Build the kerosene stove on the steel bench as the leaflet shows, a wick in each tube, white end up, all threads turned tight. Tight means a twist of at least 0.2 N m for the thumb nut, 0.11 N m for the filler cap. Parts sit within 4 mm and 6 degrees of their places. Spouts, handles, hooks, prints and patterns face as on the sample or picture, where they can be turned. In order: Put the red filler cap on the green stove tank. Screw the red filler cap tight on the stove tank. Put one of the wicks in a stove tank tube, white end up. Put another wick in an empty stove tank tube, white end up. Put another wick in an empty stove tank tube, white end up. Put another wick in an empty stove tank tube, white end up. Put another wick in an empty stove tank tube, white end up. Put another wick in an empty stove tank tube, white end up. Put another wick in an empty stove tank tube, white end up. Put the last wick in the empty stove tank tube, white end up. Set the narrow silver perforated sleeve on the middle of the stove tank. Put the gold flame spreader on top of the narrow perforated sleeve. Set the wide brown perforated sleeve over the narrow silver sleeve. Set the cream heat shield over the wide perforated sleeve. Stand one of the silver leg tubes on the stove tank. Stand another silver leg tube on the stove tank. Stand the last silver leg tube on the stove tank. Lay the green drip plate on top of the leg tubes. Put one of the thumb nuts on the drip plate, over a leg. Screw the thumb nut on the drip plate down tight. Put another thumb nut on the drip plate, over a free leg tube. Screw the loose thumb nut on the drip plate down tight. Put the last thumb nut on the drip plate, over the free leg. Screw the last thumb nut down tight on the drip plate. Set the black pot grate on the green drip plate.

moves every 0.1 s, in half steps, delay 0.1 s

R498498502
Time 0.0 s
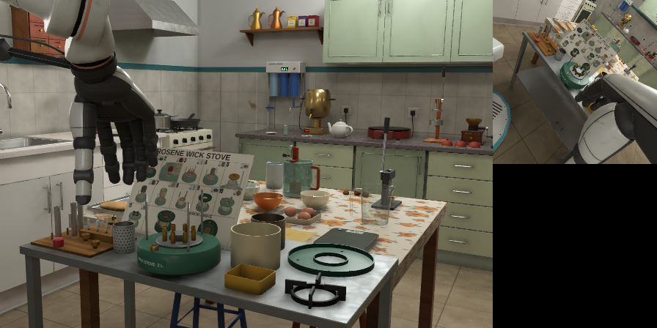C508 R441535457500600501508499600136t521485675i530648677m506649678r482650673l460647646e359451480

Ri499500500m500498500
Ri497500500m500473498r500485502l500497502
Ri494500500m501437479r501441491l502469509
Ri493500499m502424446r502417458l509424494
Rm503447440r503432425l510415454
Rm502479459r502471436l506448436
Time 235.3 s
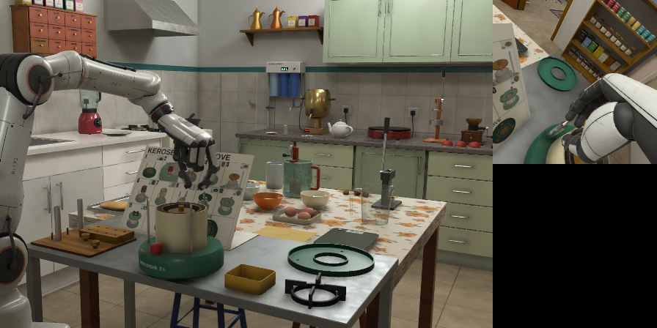C508 R464561600503600500596497471025t521543676i534590678m509589678r486559584l469557576e387494511

R425506517500464502500r500500505
R431508515500462502500r500500503l501500502
R435506515500462502500r500500503l501500502
R435506515500462502500l501500502
R439506515500462502500r500499502l500500502
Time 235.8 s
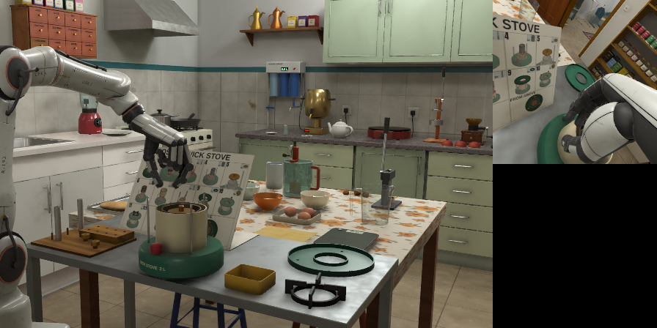C508 R442563605503600500600497508027t521542676i534590678m509590678r486558592l470556582e379491498

R437508513500462502500
R437508513502462502500l500499502
R435508515502462502500l501499501
R437508515500462502500
R437508515500462502500
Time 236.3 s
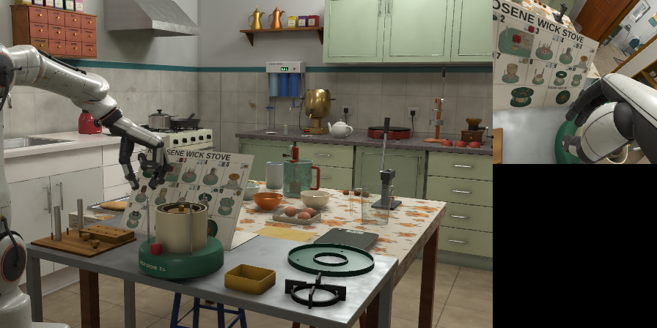C508 R425565609503600500591498542027t521542676i534590678m509590678r486557594l470555584e376490489

R437508515500462502500
R437506515502462502500
R437506515502462502500
R437506515500464502500
R437508515500462504500
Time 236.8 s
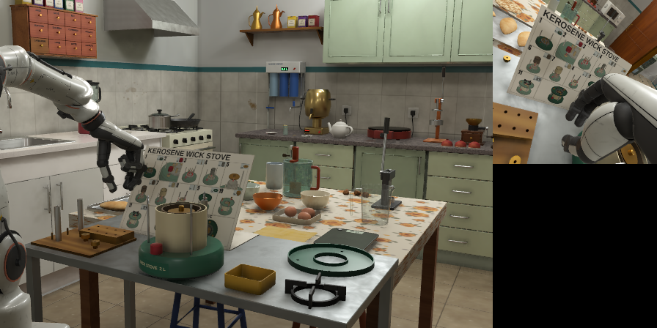C508 R409567613503600500573498569027t521542676i534590678m509590678r486557594l470555584e376490484

R439508517500462504500
R437508515502462502500
R437508515502462502500
R439506515500464504500
R437506517500462504500
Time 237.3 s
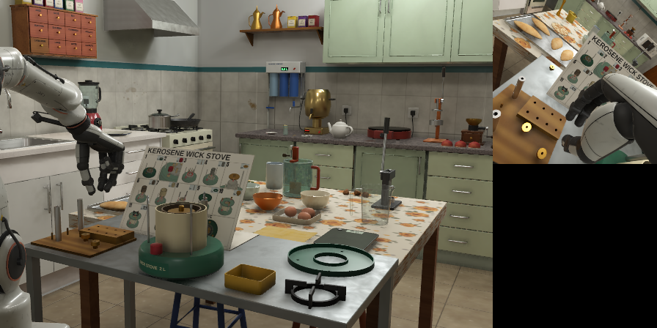C508 R392570617502600500544499590027t521542676i534590678m509590678r486557594l470555584e376490482

R437506517500462502500
R437508515500462502500
R439508517502462504500
R437510517502464504500
R427514519500468502500
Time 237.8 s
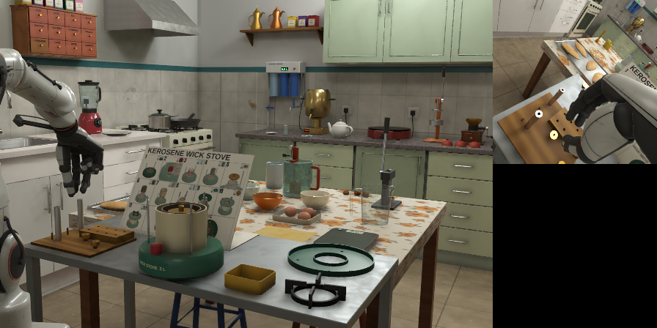C508 R372573622501600500507500600027t521542676i534590678m509590678r486557594l470555584e376490486

R419520520500472502500
R437530515500482504500
R462530510
R484520505
hold
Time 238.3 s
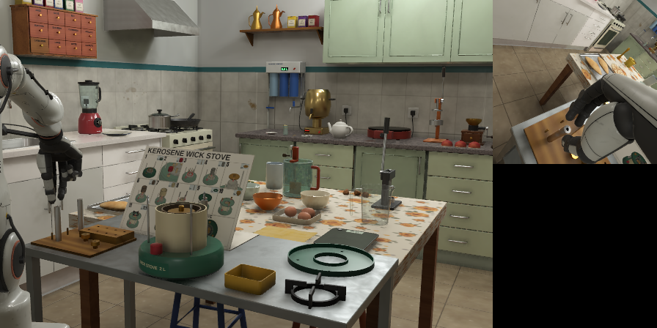C508 R358579626501600500493500600027t521542676i534590678m509590678r486557594l470555584e375490493

hold
hold
hold
hold
R504500500
hold
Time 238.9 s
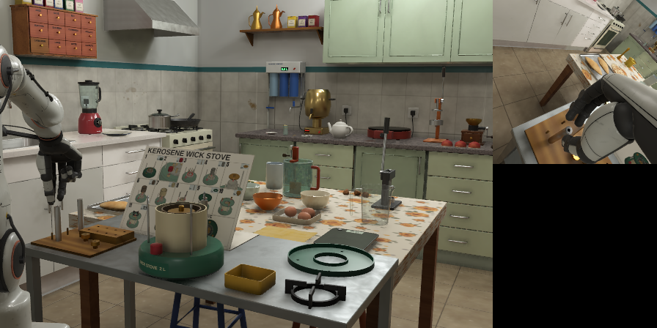C508 R358579626500600500493500600027t521542676i534590678m509590678r486557594l470555584e375490493

hold
hold
R506514504
R510528508
R508536506
R504532500
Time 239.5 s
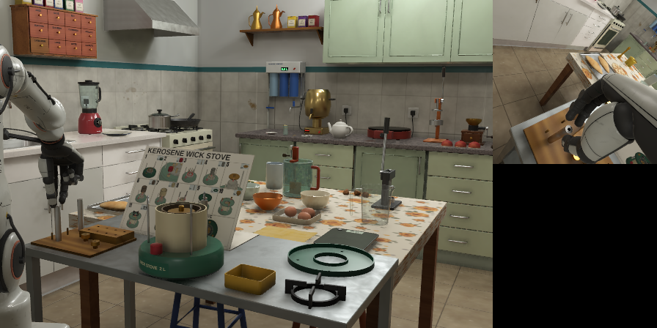C508 R360584627500600500493500600027t521542676i534590678m509590678r486557594l470555584e375490495

R502520498
hold
hold
R500498498
Rt500502500i500497500m500498500
R500500498t500504500i500495500m500496500
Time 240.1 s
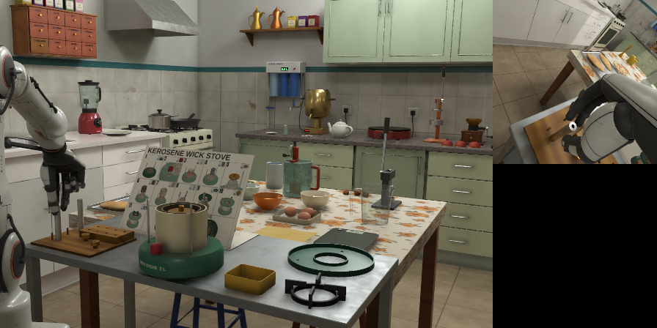C508 R360587627500600500493500600026t521542676i534590678m509590678r486557594l470555584e375490496

Ri500495500m500496500
Rt500503500i500494500m500496500
R502500500t500503500i500495500m500496500
Rt500503500i500494500m500496500
Rt500503500i500494500m500495500
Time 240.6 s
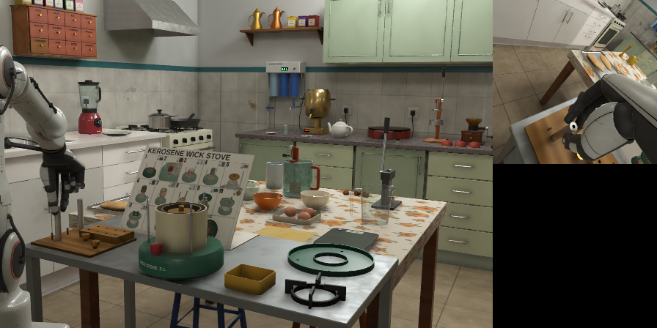C508 R360588627500600500493500600014t522548676i534582678m509584678r486557594l470555584e375490496

Rt500503500i500494499m500495500
Rt500499500i500494499m500495500
Rt500502499i499498499m500500499
Rt501509498i499497499m500498499r500501498l500501498
Rt501515496i498496498m500497498r500500496l501500496
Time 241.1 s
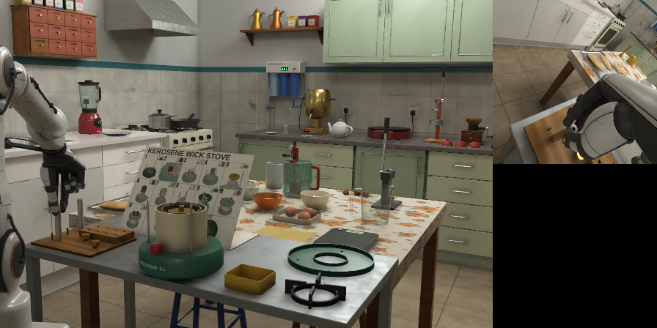C508 R360588627500600500493500600009t521547677i534576678m509579678r486557594l470555584e375490496

R500498498t501515495i498493497m500494497r500500496l501501496
Rt501514496i498492498m500492497r500500496l501501496
Ri498491497r500500496l501501496
R502492498r500500496
R502480498t502514496i498492497r500501496l500501497
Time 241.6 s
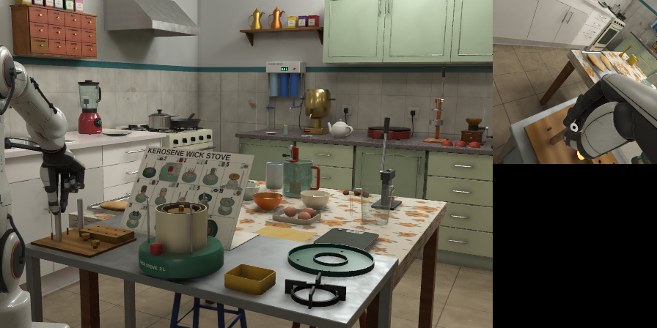C508 R360588627500600500493500600006t521551676i534576678m509579678r486557588l470557578e375490496

R506462496r499501496l500500497
R517444487r499501496l500501497
R535432478
R557434465500498500500r500502498l500501498
R574444457
